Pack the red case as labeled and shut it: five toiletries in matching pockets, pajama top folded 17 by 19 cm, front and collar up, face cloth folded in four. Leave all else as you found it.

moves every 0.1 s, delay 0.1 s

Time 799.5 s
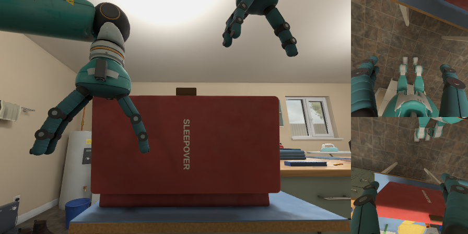C488 R544448310500600500404500473126t500425646i512574647m488574647e601417270 L469497310501600501596499526126t500575645i512426647m488426647e403451277 E484488

hold
E510505
E535519
E569537
E600553
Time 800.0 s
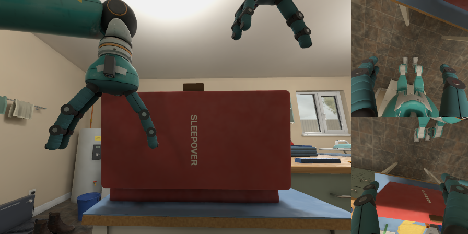C492 R553446303500600500401500485126t500425646i512574647m488574647e605416257 L479495312501600500599499514126t500575645i512426647m488426647e409450288 E491492

E617562
E615561
E595550
E561532
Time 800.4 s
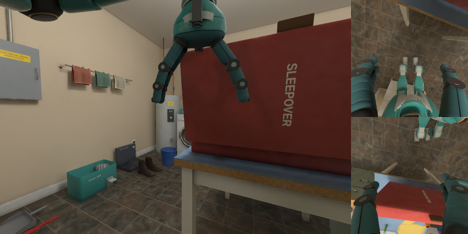C506 R582441269500600500405500532126t500425646i512574647m488574647e606410204 L520490312501600500594499467126t500575645i512426647m488426647e447444323 E519507

hold
hold
hold
hold
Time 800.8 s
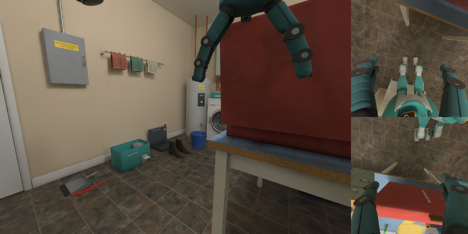C510 R586440261500600500409500542126t500425646i512574647m488574647e603409193 L529489309501600500590499457126t500575645i512426647m488426647e457443328 E525510

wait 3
B500501500
B500503500
B501505500
B501507500
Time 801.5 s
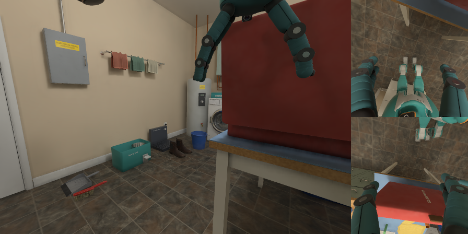C510 R586440260500600501409500542126t500425646i512574647m488574647e603409193 L529489309501600500590499457126t500575645i512426647m488426647e457443328 E525510

B501508500
B502510500
B502513500
B502515500
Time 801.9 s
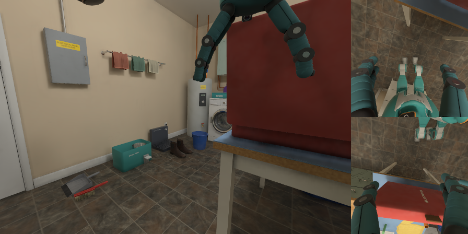C510 R586440260500600501409500542126t500425646i512574647m488574647e603409193 L529489309501600500590499457126t500575645i512426647m488426647e457443328 E525510

B502517500
B503518500
B503520500
B503522500
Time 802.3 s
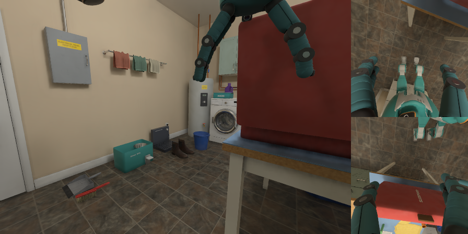C510 R586440260500600501409500542126t500425646i512574647m488574647e603409193 L529489309501600500590499457126t500575645i512426647m488426647e457443328 E525510

B503524500
B503525500
B504527500
B504528500
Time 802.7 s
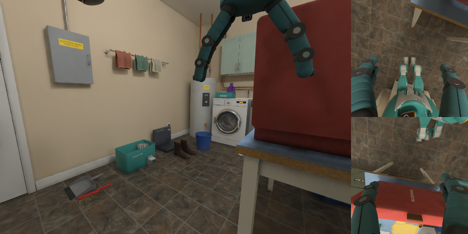C510 R586440260500600501409500542126t500425646i512574647m488574647e603409193 L529489309501600500590499457126t500575645i512426647m488426647e457443328 E525510

B504530500
B504531500
B505532500
B505534500
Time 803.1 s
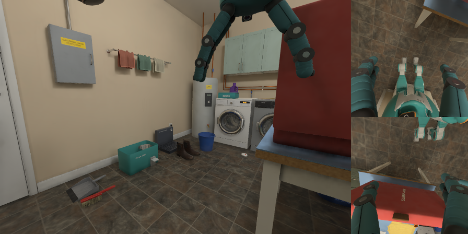C510 R586440260500600501409500542126t500425646i512574647m488574647e603409193 L529489309501600500590499457126t500575645i512426647m488426647e457443328 E525510

B505535500
B505536499
B505536499
B505537500
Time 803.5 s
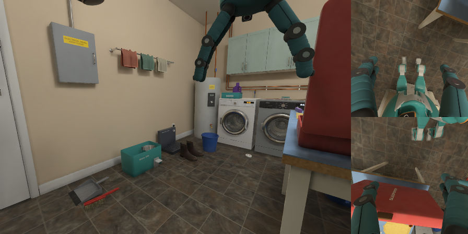C510 R586440260500600500409500542126t500425646i512574647m488574647e603409193 L529489309501600500590499457126t500575645i512426647m488426647e457443328 E525510

B506538500
B506539500
B506540500
B505540500
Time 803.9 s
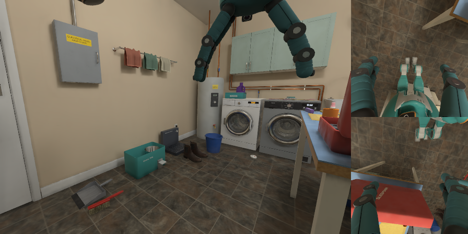C510 R586440261500600500409500542126t500425646i512574647m488574647e605409192 L529489309501600500590499457126t500575645i512426647m488426647e459443326 E525510

B505540500
B506540500
B506541500
B506541500
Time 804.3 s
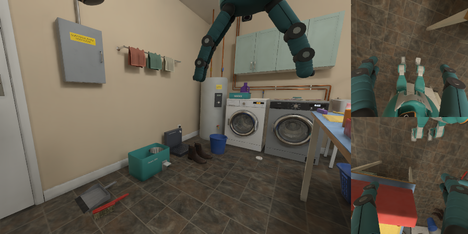C510 R586440260500600501409500542126t500425646i512574647m488574647e603409193 L529489309501600500590499457126t500575645i512426647m488426647e457443328 E525510

B506541500
B506541500
B505540500
B505540500
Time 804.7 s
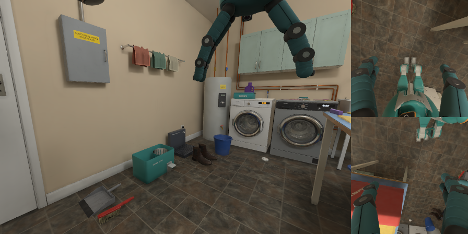C510 R586440261500600500409500542126t500425646i512574647m488574647e603409193 L529489309501600500590499457126t500575645i512426647m488426647e457443328 E525510

B506539500
B506539500
B505538500
B505537500
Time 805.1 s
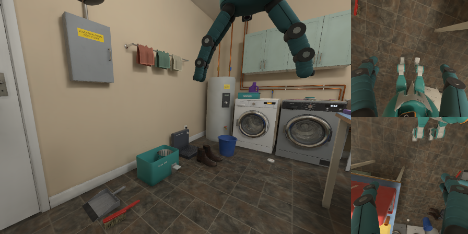C510 R586440261500600500409500542126t500425646i512574647m488574647e603409193 L529489309501600500590499457126t500575645i512426647m488426647e457443328 E525510

B505536500
B505536499
B505535499
B505534500
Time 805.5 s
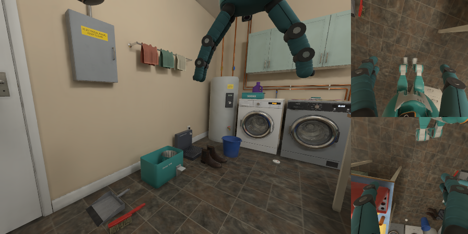C510 R586440260500600500409500542126t500425646i512574647m488574647e605409192 L529489309501600500590499457126t500575645i512426647m488426647e459443327 E525510

B505532501
B504531500
B504529500
B504528500
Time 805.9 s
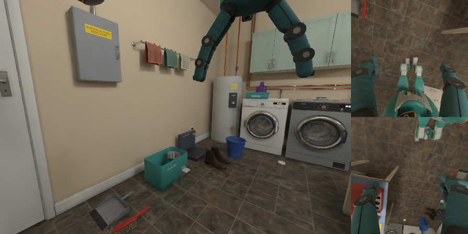C510 R586440261500600500409500542126t500425646i512574647m488574647e603409193 L529489309501600500590499457126t500575645i512426647m488426647e457443328 E525510

B504527500
B503525500
B503523500
B503522500
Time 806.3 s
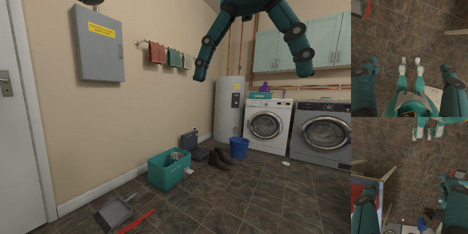C510 R586440261500600500409500542126t500425646i512574647m488574647e604409192 L529489309501600500590499457126t500575645i512426647m488426647e459443327 E525510

B503520500
B503518500
B503516500
B502515500
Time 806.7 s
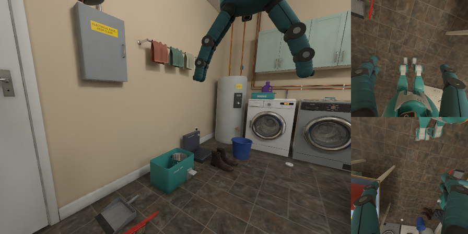C510 R586440261500600500409500542126t500425646i512574647m488574647e604409193 L529489309501600500590499457126t500575645i512426647m488426647e458443327 E525510

B501513500
B501510500
B501508500
B501506500
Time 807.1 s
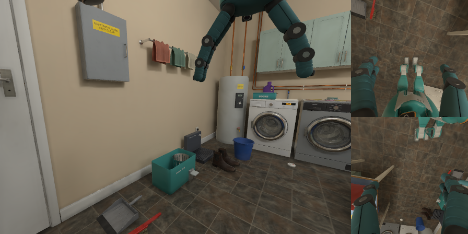C510 R586439260500600500409500542126t500425646i512574647m488574647e604409193 L529489309501600500590499457126t500575645i512426647m488426647e458443327 E525510

B501505500
hold
B501501499
B505500499
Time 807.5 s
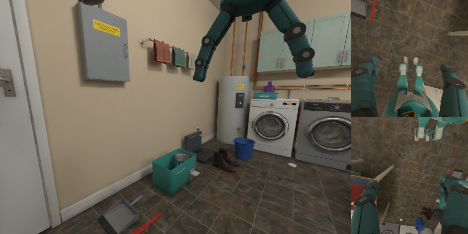C510 R586440260500600500409500542126t500425646i512574647m488574647e603409193 L529489309501600500590499457126t500575645i512426647m488426647e458443328 E525510

B510500498
B516500497
B522500496
B528500496
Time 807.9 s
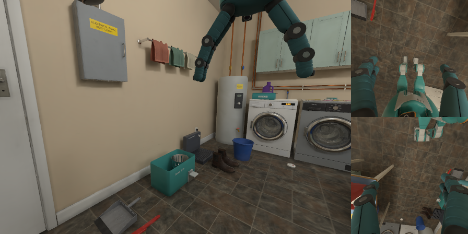C510 R586440260500600501409500542126t500425646i512574647m488574647e603409193 L529489309501600500590499457126t500575645i512426647m488426647e457443328 E525510

B533500495
B537500493
B542500492
B547499492
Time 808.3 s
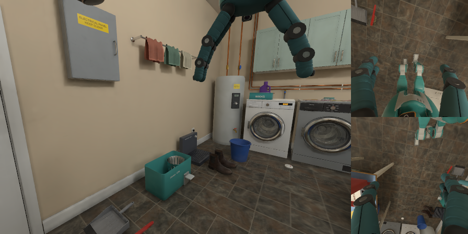C510 R586440260500600501409500542126t500425646i512574647m488574647e602409192 L529489309501600500590499457126t500575645i512426647m488426647e456443326 E525510

B551499491
B555500490
B559500490
B562499490
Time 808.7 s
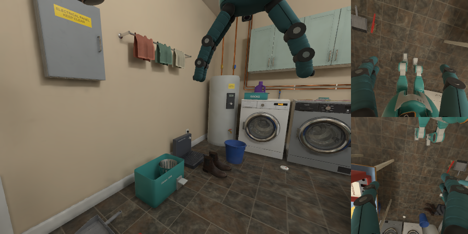C510 R586440260500600501409500542126t500425646i512574647m488574647e602409191 L529489309501600500590499457126t500575645i512426647m488426647e456443325 E525510

B565499489
B568499488
B570499487
B571499487
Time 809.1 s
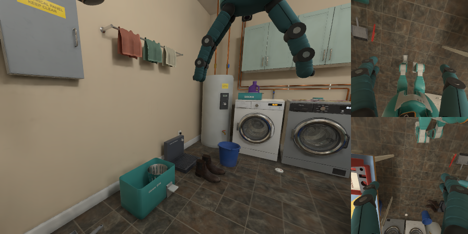C510 R586440260500600501409500542126t500425646i512574647m488574647e603409193 L529489309501600500590499457126t500575645i512426647m488426647e457443328 E525510

B572499488
B574500488
B574500487
B574499487
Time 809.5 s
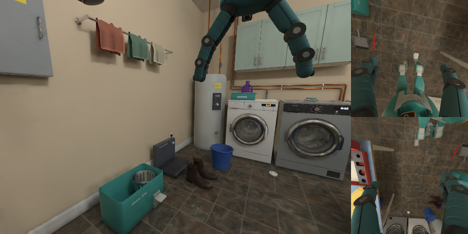C510 R586440261500600501409500542126t500425646i512574647m488574647e603409193 L529489309501600500590499457126t500575645i512426647m488426647e457443328 E525510

B573499487
B572499487
B571499488
B569499488
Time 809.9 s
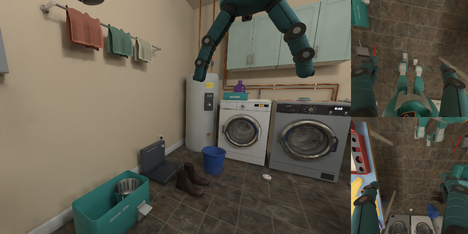C510 R586440260500600501409500542126t500425646i512574647m488574647e602409190 L529489309501600500590499457126t500575645i512426647m488426647e455443324 E525510

B567499488
B564499489
B561500490
B558500490
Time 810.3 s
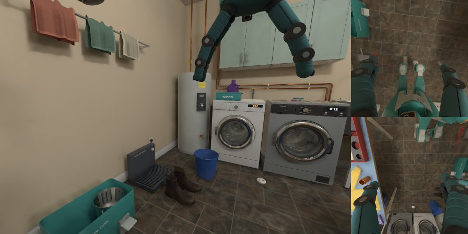C510 R586440261500600500409500542126t500425646i512574647m488574647e602409190 L529489309501600500590499457126t500575645i512426647m488426647e455443324 E525510

B554499490
B550499491
B545500492
B541500493
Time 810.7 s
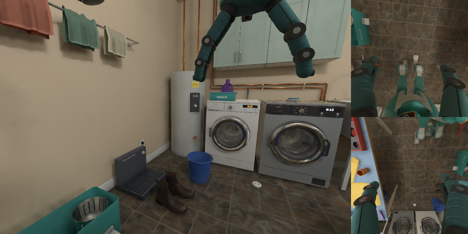C510 R586440261500600500409500542126t500425646i512574647m488574647e603409193 L529489309501600500590499457126t500575645i512426647m488426647e457443328 E525510

B536500494
B531500495
B525500496
B519500496
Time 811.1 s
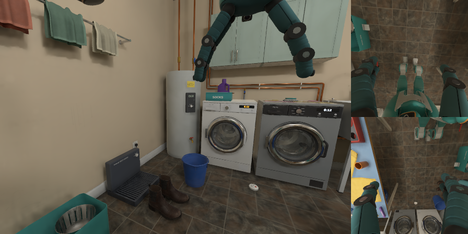C510 R586440261500600500409500542126t500425646i512574647m488574647e603409193 L529489309501600500590499457126t500575645i512426647m488426647e457443327 E525510

B514500497
B509500498
hold
hold
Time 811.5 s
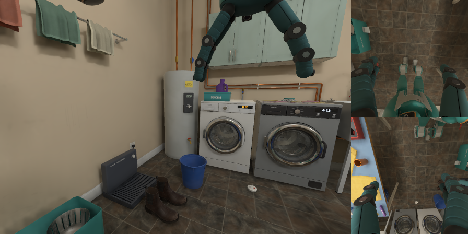C510 R586440261500600500409500542126t500425646i512574647m488574647e603409193 L529489309501600500590499457126t500575645i512426647m488426647e457443327 E525510

hold
hold
hold
hold
